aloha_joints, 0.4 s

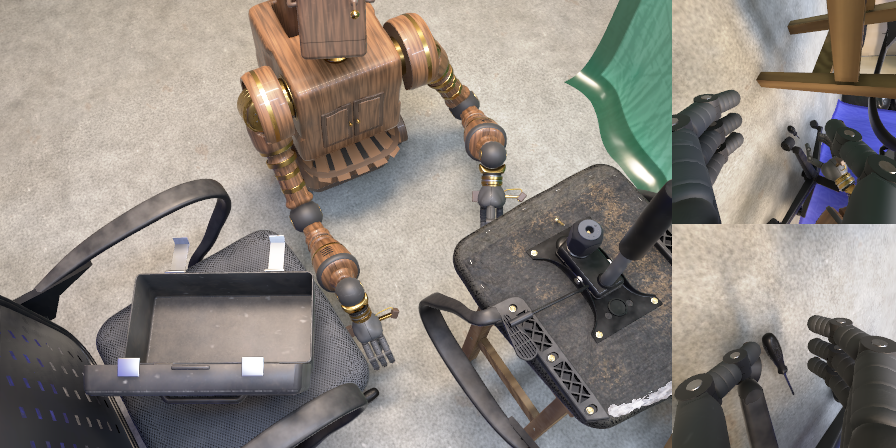R joints 30 -4 87 3 -81 6, 734 -185 170, 59 11 -80, 81 -13 58, 44, tips 0 -32 145, 23 30 147, 0 30 146, -23 30 147. L joints 1 28 127 40 -64 164, 576 233 256, 77 -38 -51, 37 -39 85, 79, tips 0 49 145, 23 -48 146, 0 -48 147, -23 -48 147. Torso joints 10. Camera 1211 -433 2043, -43 14 -89, 40 91 -5
[0.024, 0.496, 2.223, 0.703, -1.121, 2.862, 0.63, 0.000, 0.049, 0.145, 0.023, -0.048, 0.146, 0.000, -0.048, 0.147, -0.023, -0.048, 0.147, 0.529, -0.061, 1.513, 0.054, -1.405, 0.112, 0.35, 0.000, -0.032, 0.145, 0.023, 0.030, 0.147, 0.000, 0.030, 0.146, -0.023, 0.030, 0.147, 0.010]

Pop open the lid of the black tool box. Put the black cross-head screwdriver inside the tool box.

[0.022, 0.498, 2.224, 0.703, -1.119, 2.864, 0.63, 0.000, 0.050, 0.145, 0.023, -0.048, 0.146, 0.000, -0.048, 0.147, -0.023, -0.048, 0.147, 0.749, 0.011, 1.055, -0.037, -1.277, -0.048, 0.32, 0.000, -0.030, 0.145, 0.023, 0.029, 0.147, 0.000, 0.028, 0.147, -0.023, 0.029, 0.147, 0.010]
